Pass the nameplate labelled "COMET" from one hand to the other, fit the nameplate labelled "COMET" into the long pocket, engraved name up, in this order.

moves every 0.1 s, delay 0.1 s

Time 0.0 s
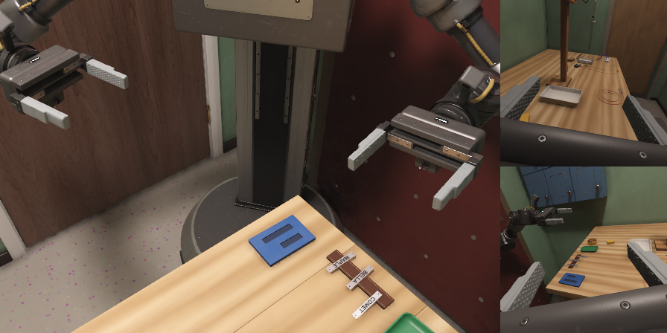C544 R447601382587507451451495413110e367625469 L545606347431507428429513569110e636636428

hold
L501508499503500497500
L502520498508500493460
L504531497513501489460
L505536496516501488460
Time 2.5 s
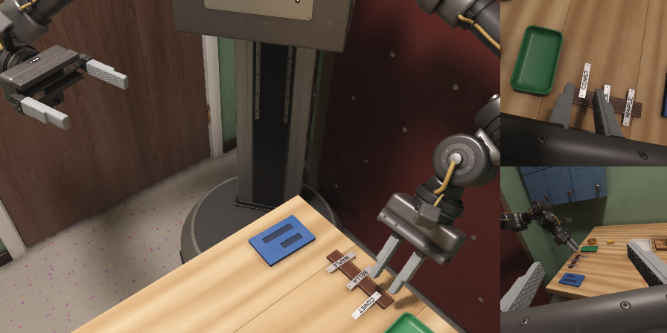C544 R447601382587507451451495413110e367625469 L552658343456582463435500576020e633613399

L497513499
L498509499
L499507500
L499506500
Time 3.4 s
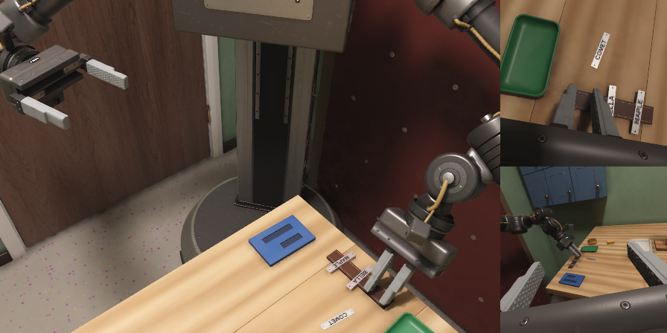C544 R447601382587507451451495413110e367625469 L550664343456582463435500576019e632617401

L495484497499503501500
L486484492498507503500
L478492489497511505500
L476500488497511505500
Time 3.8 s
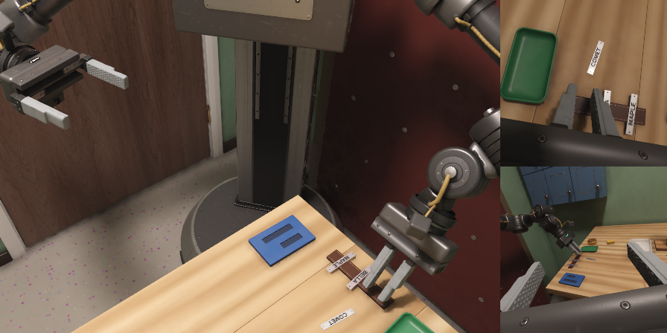C544 R447601382587507451451495413110e367625469 L548660342453581464439500579019e631616399

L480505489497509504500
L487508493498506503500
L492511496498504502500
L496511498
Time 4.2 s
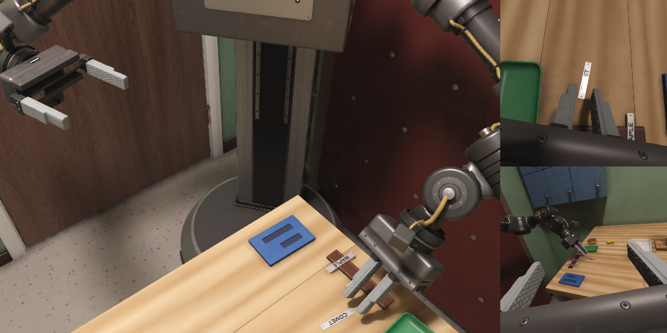C544 R447601382587507451451495413110e367625469 L540661337444576468450500586019e626619397

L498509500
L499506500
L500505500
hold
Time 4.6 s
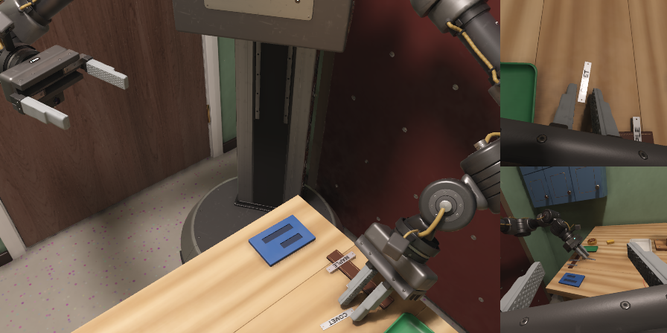C544 R447601382587507451451495413110e367625469 L539665337443576468451500587019e625621398

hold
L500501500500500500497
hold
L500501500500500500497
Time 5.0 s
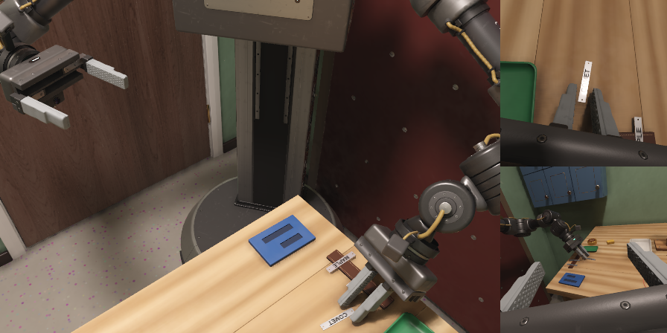C544 R447601383587507451451495413110e367625469 L539665337443575468451500587018e625621398

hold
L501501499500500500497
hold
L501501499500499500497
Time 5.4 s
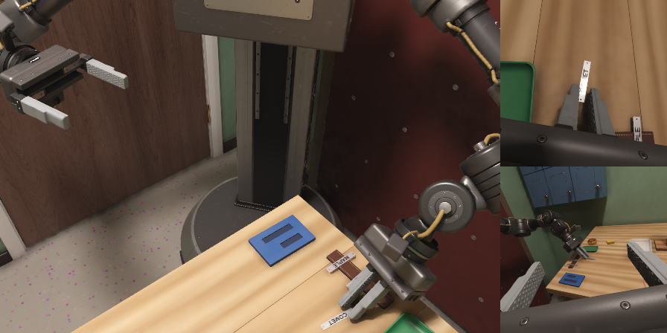C544 R447601383587507451451495413110e367625469 L539665337443575468451500587012e625621398

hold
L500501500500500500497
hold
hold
